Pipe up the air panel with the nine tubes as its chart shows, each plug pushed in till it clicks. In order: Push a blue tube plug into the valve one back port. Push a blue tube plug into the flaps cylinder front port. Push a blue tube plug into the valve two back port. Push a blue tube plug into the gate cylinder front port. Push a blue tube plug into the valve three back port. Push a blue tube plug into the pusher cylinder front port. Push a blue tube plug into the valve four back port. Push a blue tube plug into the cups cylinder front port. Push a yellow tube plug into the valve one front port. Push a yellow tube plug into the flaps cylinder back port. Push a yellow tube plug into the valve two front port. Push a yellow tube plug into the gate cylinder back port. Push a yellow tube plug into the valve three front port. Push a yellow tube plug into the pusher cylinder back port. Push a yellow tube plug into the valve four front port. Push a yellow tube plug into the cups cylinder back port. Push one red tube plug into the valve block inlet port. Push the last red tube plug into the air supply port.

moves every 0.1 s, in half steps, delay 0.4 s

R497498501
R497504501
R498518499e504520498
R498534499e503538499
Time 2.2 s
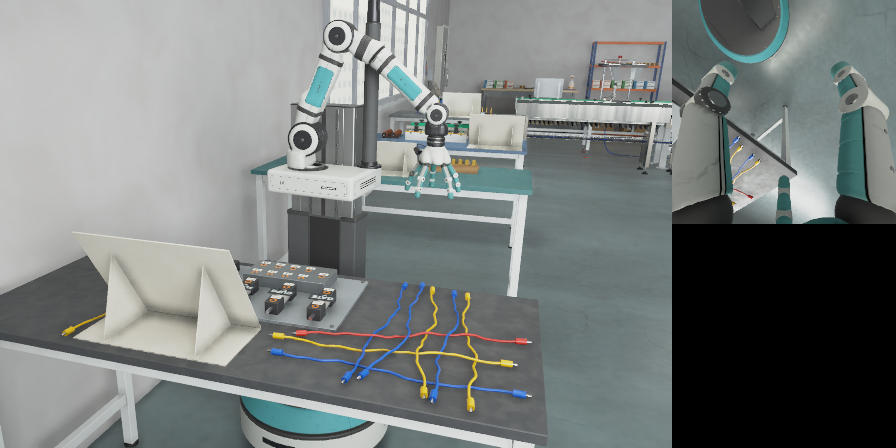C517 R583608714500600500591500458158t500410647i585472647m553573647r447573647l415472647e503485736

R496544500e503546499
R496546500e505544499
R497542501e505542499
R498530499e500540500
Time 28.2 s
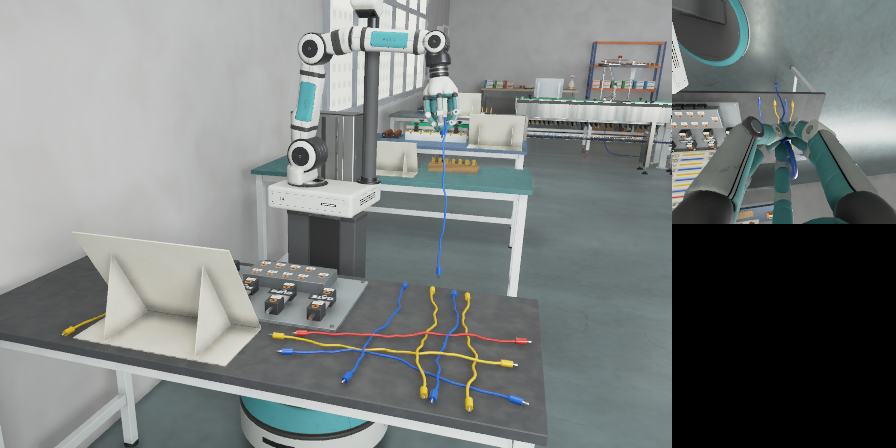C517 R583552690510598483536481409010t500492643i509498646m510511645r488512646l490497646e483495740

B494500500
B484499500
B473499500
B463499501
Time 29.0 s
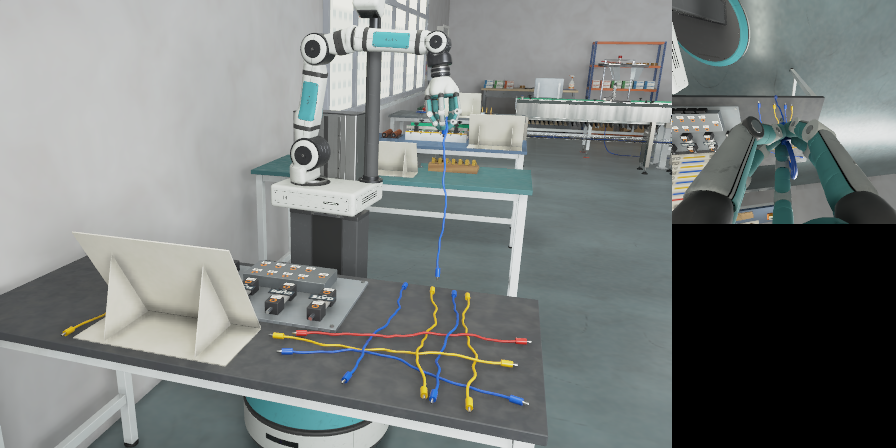C517 R587552700510598483536481409010t500492643i509498646m510511645r488512646l490497646e487495750

B435498501
B434498501
B435497501
B438497501
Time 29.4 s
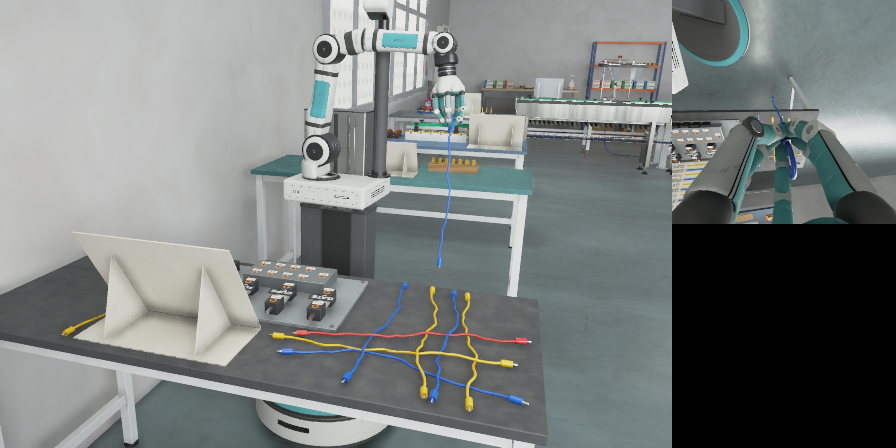C517 R596552720510598483537481409010t500492643i509498646m510511645r488512646l490497646e495495767

B444498501
B451499501
B458499500
B467499500
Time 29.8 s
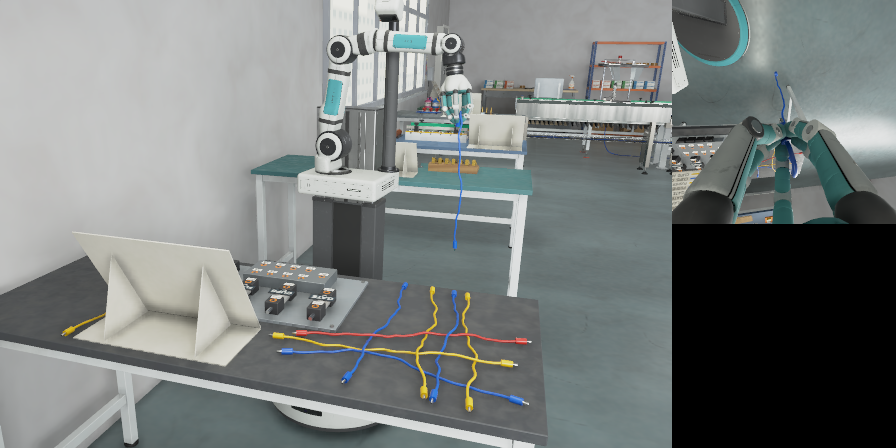C517 R609552751510598483537481409010t500492643i509498646m510511645r488512646l490497646e508495800

B477499500
B488499500
hold
hold
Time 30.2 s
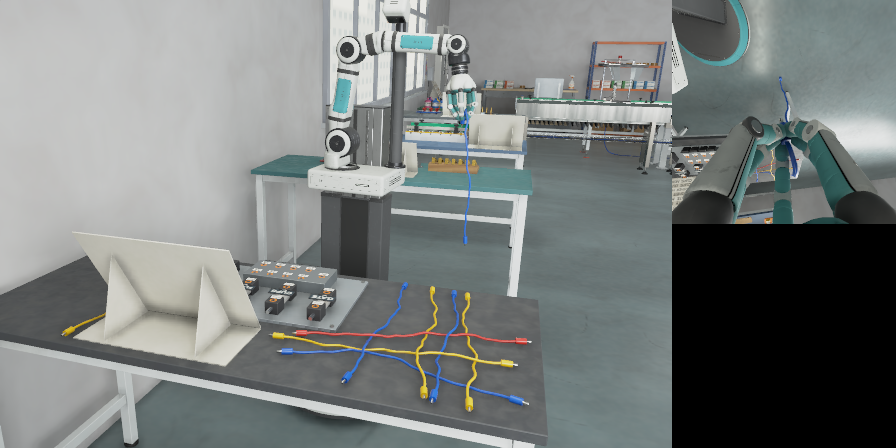C517 R617552768510598483537481409010t500492643i509498646m510511645r488512646l490497646e516495818

hold
hold
hold
hold
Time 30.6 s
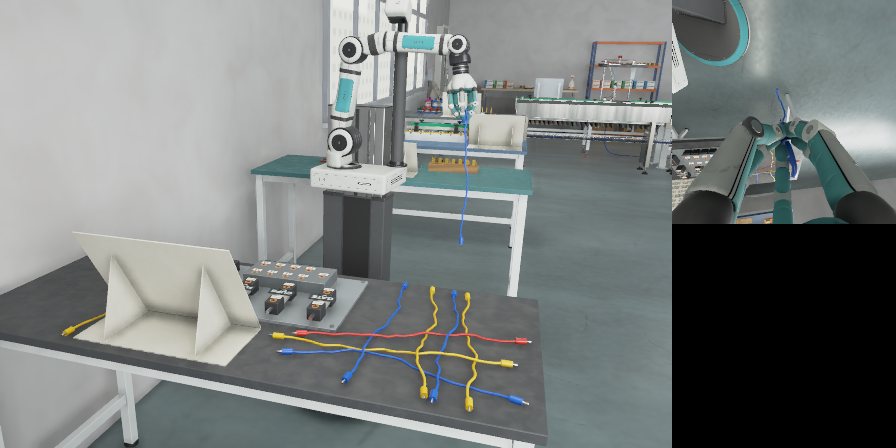C517 R617552770510598483537481409010t500492643i509498646m510511645r488512646l490497646e517495821

hold
hold
hold
R473514487498496499500
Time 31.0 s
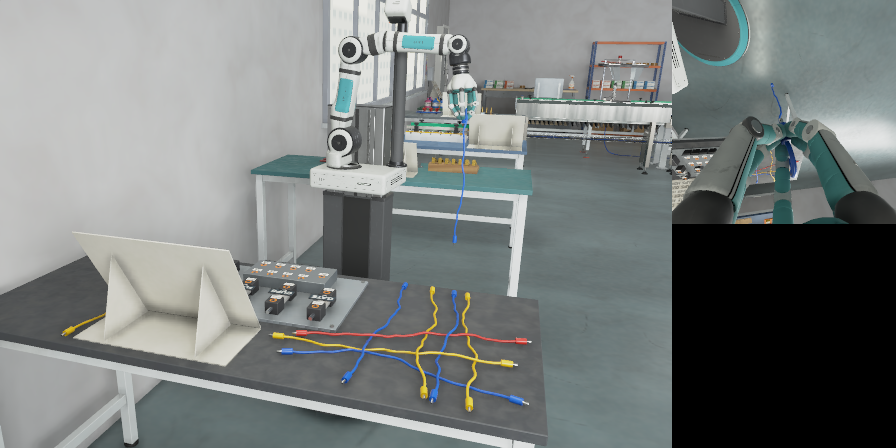C517 R618552771510598483537481409010t500492643i509498646m510511645r488512646l490497646e517495821

R443534471498492499500
R412550456498488496500
R393564445498486496500
R386574434495484497500
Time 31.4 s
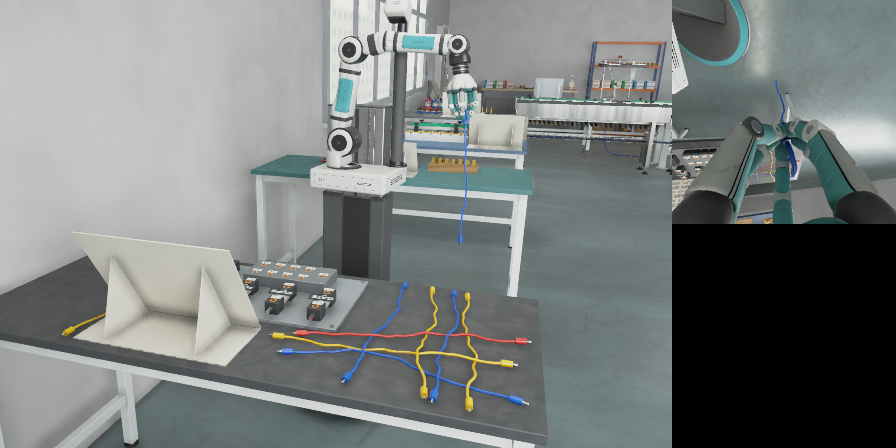C517 R616554770510598483538480410010t500492643i509498646m510511645r488512646l490497646e515495821

R387576425495482497500
R388576418495482497500
R388578414495484497500
R379578422494484499500
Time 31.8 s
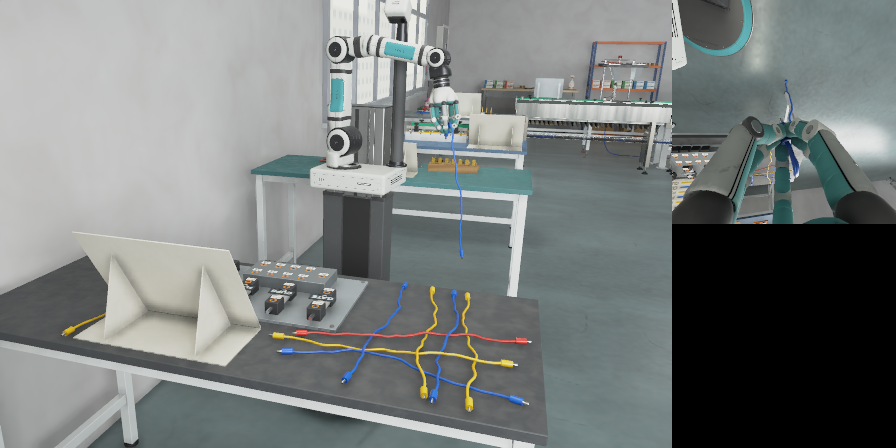C517 R597565760514598483545478414010t500492643i509498646m510511645r488512646l490497646e506495826

R371578436494484499500
R366576452492484498500
R365578461492484498500
R371578455494482499500
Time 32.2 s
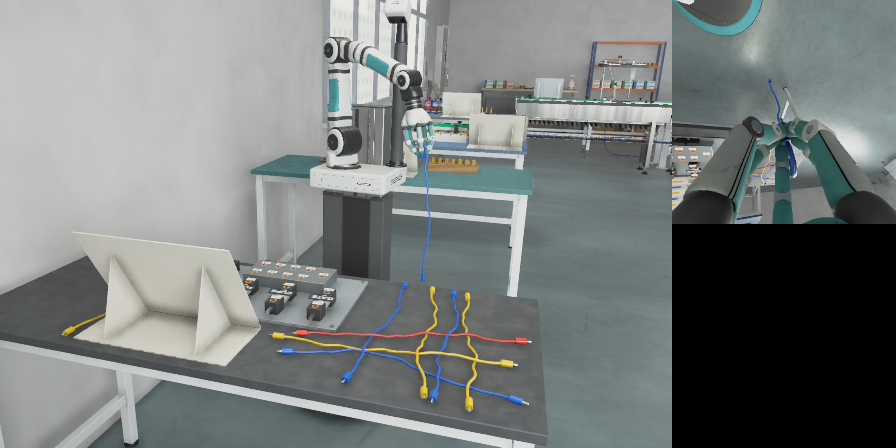C517 R569585740520596482557474422010t500492643i509498646m510511645r488512646l490497646e504495833

R376578442494482499500
R376578435493484500500
R376578435491484499500
R376578435492484498500
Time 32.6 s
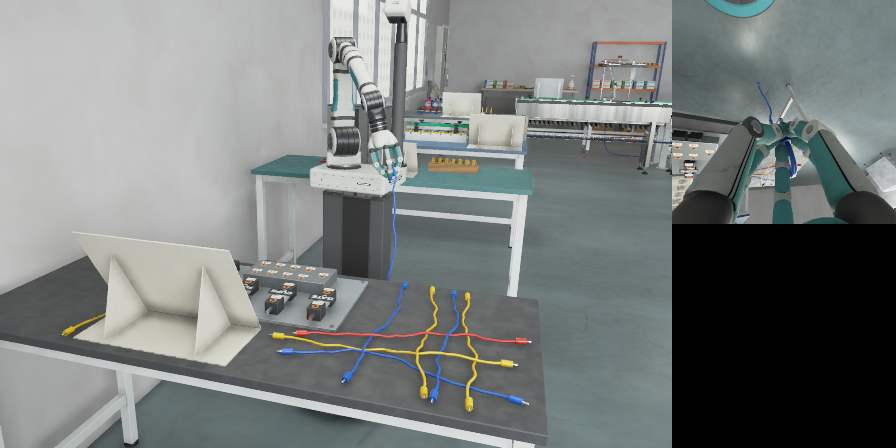C517 R541602730525595481566469432010t500492643i509498646m510511645r488512646l490497646e509495830

R377578433492484498500
R385574428491486499500
R394568420493488500500
R413554407496490500500
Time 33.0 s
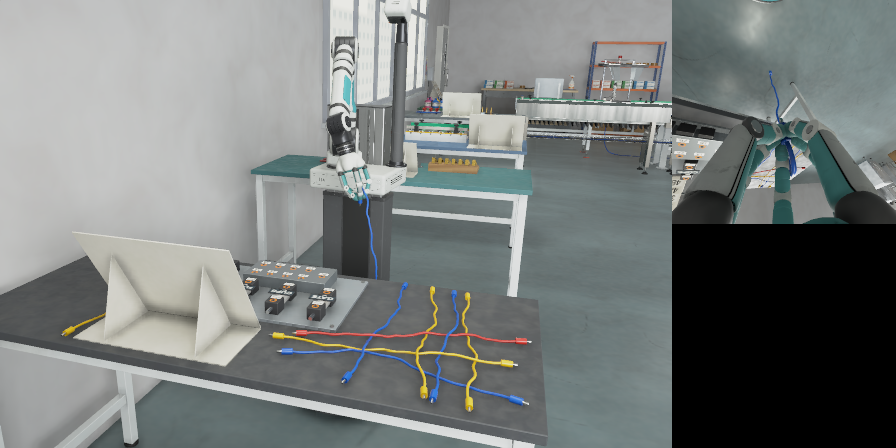C517 R514620715530593480573464442010t500492643i509498646m510511645r488512646l490497646e507496806

R433540396496494500500
R454524392
R469514390497498501500
R477510389
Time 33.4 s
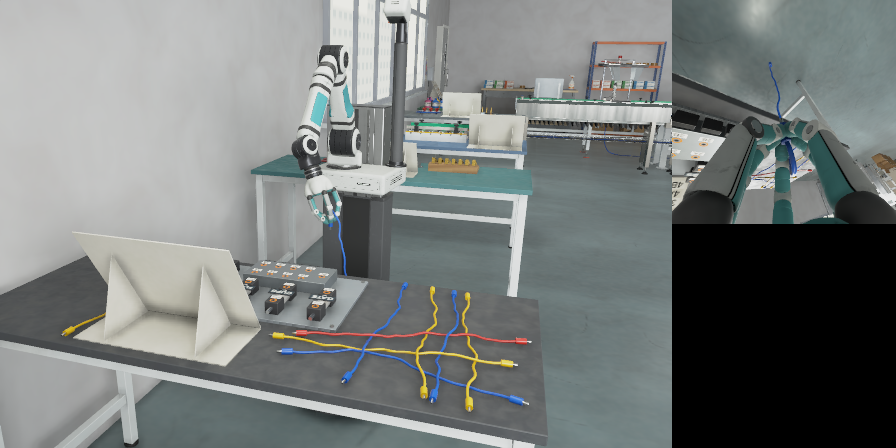C517 R491634698534592479578460451010t500492643i509498646m510511645r488512646l490497646e495507781

R476512391
R477510392
R477510396
R477510405
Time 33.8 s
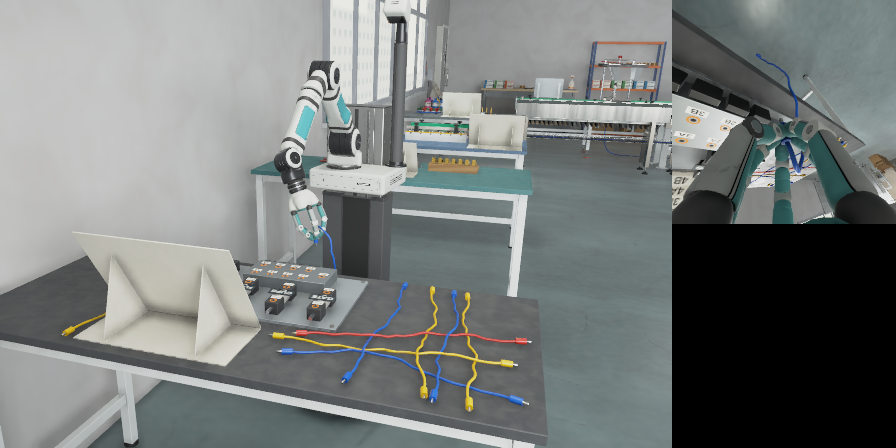C517 R483639674534592479579460453010t500492643i509498646m510511645r488512646l490497646e489521764

R477510417
R480508431
R483508446
R489504471
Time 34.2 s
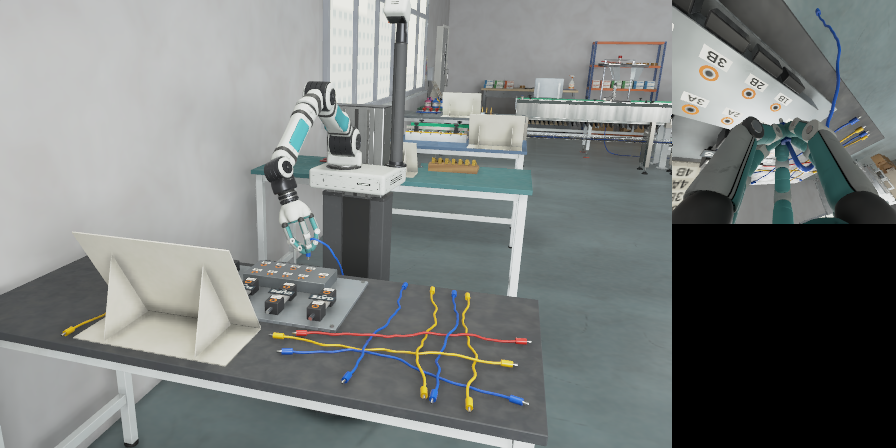C517 R477642650534592479579460453010t500492643i509498646m510511645r488512646l490497646e485539751

hold
hold
hold
R499498502
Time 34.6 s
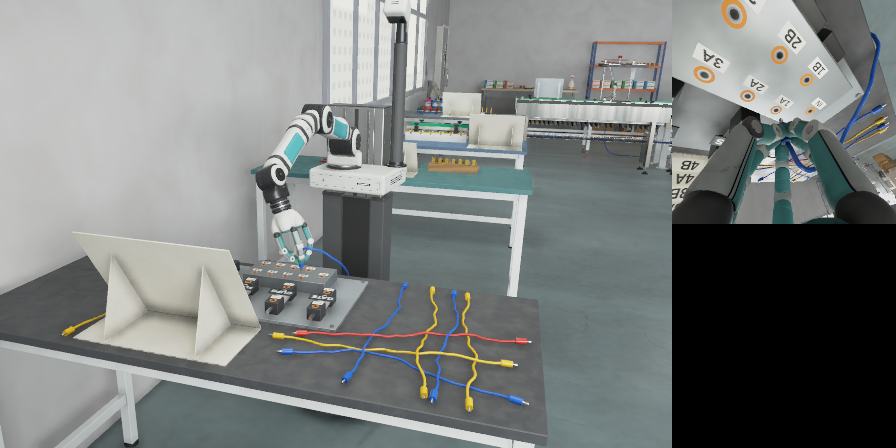C517 R474644638534592479579460453010t500492643i509498646m510511645r488512646l490497646e483554744

hold
hold
hold
R500514504
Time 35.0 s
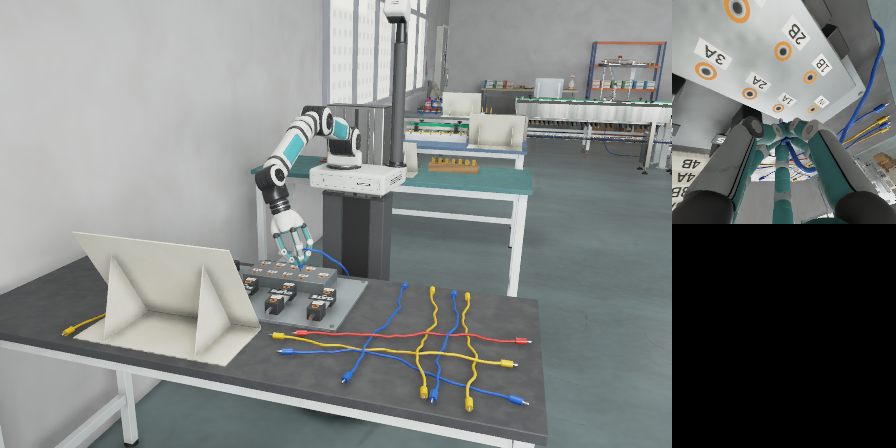C517 R474644638534592478579460453010t500492643i509498646m510511645r488512646l490497646e483554744

R500528504499500497500
R500530504
R498520503
R500516504
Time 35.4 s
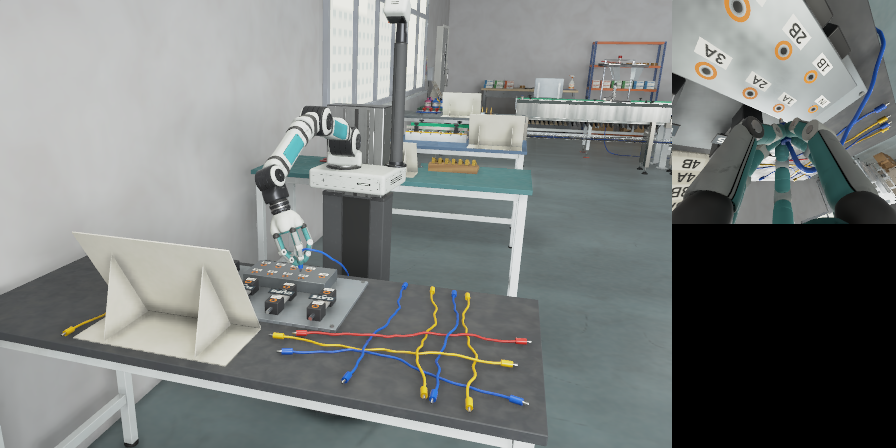C517 R474644638534592478579460453010t500492643i509498646m510511645r488512646l490497646e483554744

R500516504
R501514503
hold
hold
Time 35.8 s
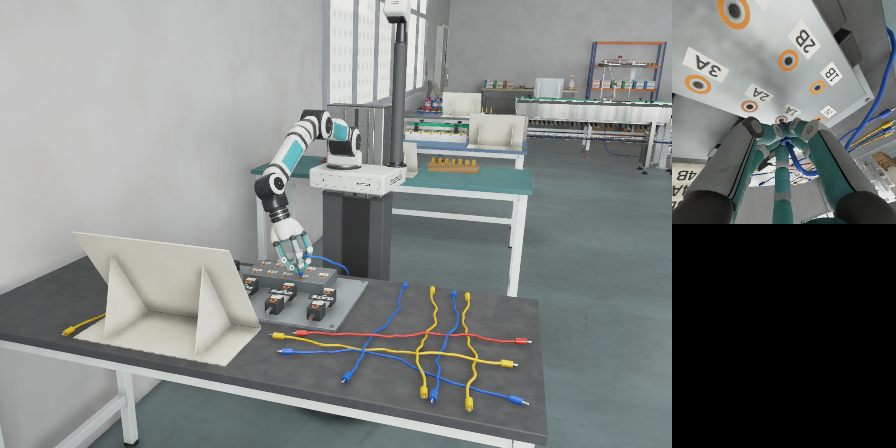C517 R474650638535591478578459453010t500492643i509498646m510511645r488512646l490497646e483557743

hold
R500512504
R500516504
R501522503
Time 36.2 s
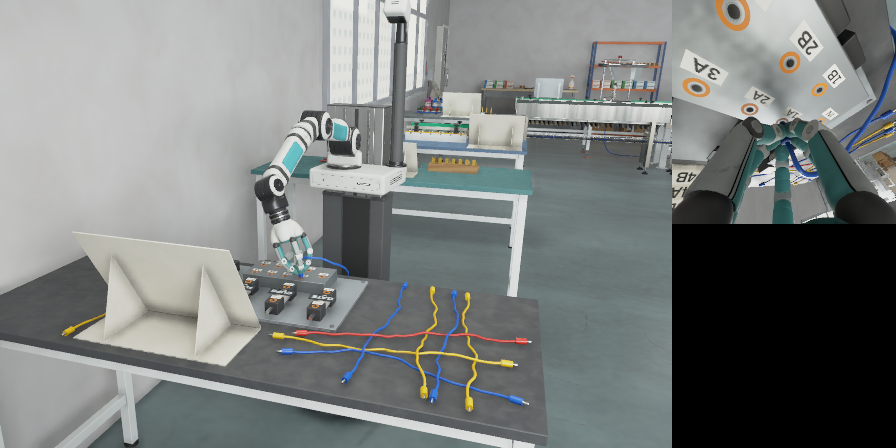C517 R474651638535591478578459454010t500492643i509498646m510511645r488512646l490497646e483558743

R501526503
hold
hold
hold
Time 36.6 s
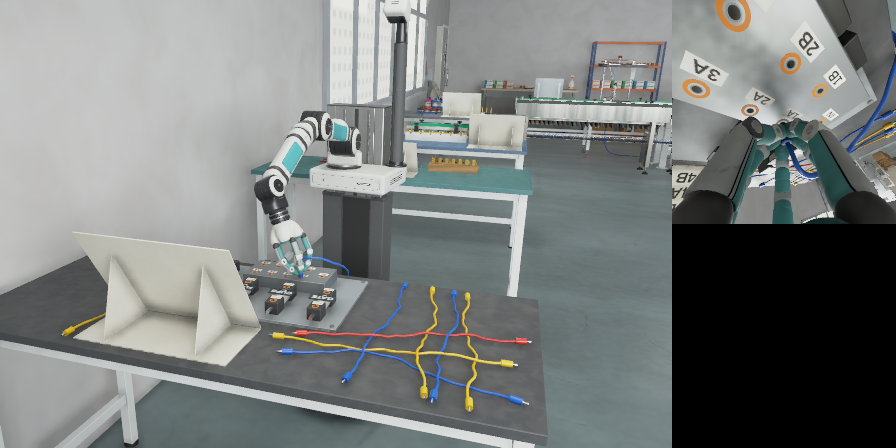C517 R474652638535591478578459454010t500493643i510498646m510512645r488512646l490497646e482559743

hold
R501510503
R501502503
R501498503
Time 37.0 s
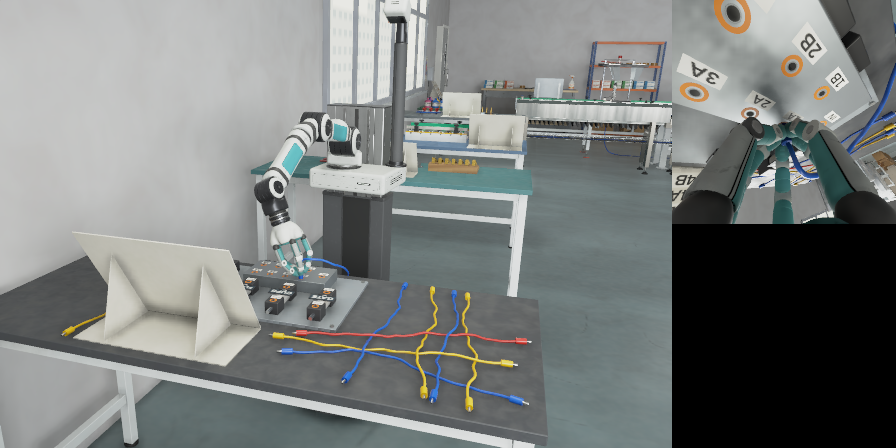C517 R474653638535591477578458454010t500493643i510499646m510512645r489512646l490497645e482560743

R501494503
R501492503
hold
hold
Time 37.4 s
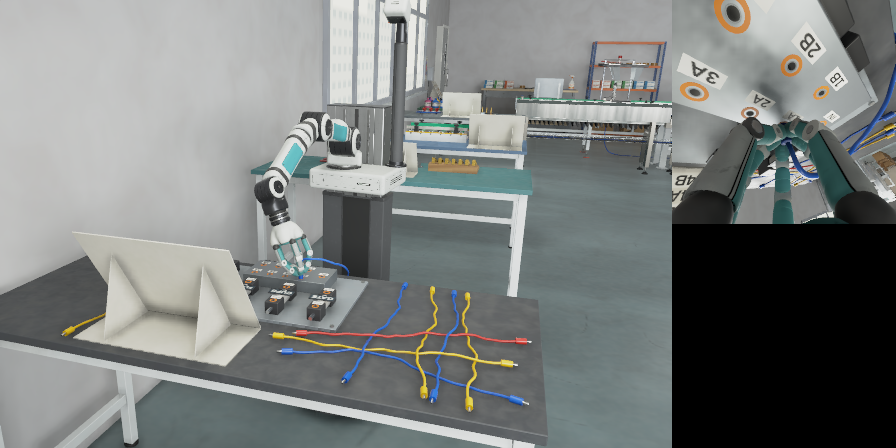C517 R474652638535591478578459453010t500493643i510498646m510511645r488512646l490497645e482559743

hold
hold
hold
R499494502t500517488i469509474m481478479r520476478l529510476
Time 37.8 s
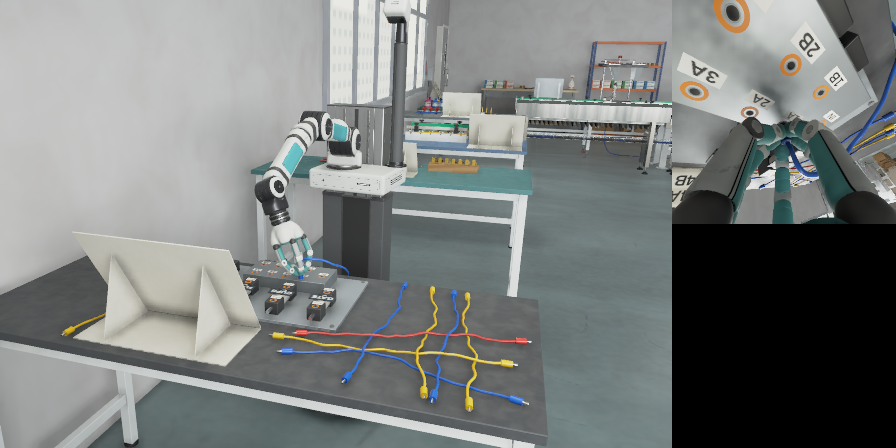C517 R474652638535591478578459453010t500493643i510498646m510511645r488512646l490497646e483558743

R497496501t500508495i484505490m490488492r511488491l515505490
R497500501t500500499i499500500m500499500r500499500l501500500
Rt500499500i501500500m500501500r499500500l499500500
Rr500500499
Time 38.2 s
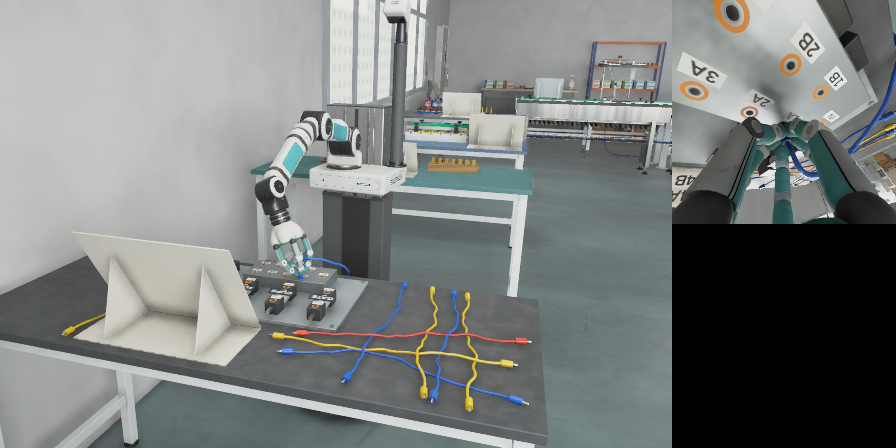C517 R474652638535591478578459453010t500492643i510498646m510511645r488512646l490497646e483558743

Rt500500499i500500499m500500499r500500499l500500499
Rt500499499i500500499m500501499r500501499l499500499
Rt500495500i505498499m502504499r497505500l495498500
Rt500489502i512495499m504510500r496509500l490496500
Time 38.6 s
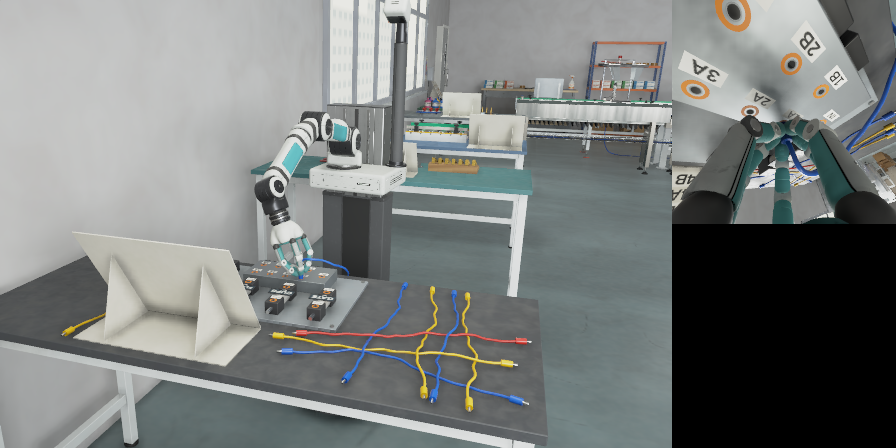C517 R474652638535591478578459453015t500490644i512497647m512513646r487513646l488496646e483559743

R498492503t500486503i518493499m507514501r494511501l487495501
R498482503t500486502i514495500r495510501l487496501
R497476505t500490501i508497501m504506501r497506501
R493476508i502499501m501501500r499502500
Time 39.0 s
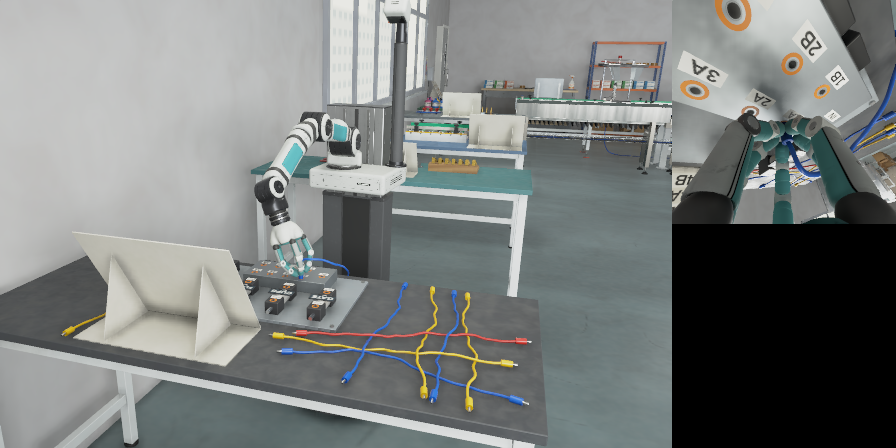C517 R474653638535591478578459453020t500487644i514496646m513515645r486515646l485496646e483559743

R482480515m499499500r501500500
R470486520m498498500r501499500
R463490524
R462490526
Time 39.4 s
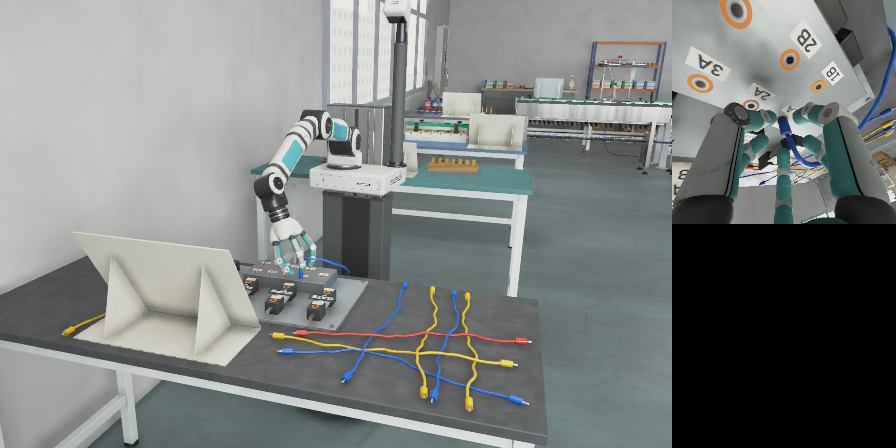C517 R473649638535591478578459453048t500470646i529490646m520527646r481526647l472491647e482557743

R466488522
R477486516
hold
R497494505
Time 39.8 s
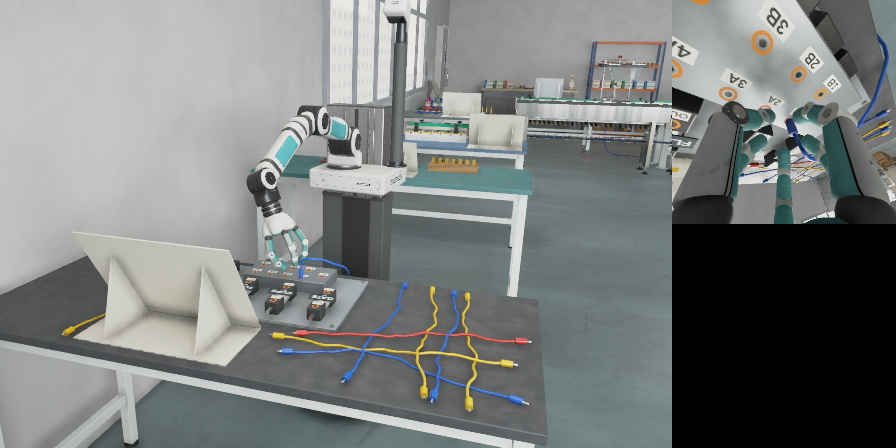C517 R467647642535591478578459453046t500470647i529490646m518525646r482525647l471491647e480554745

hold
hold
R499498502
hold
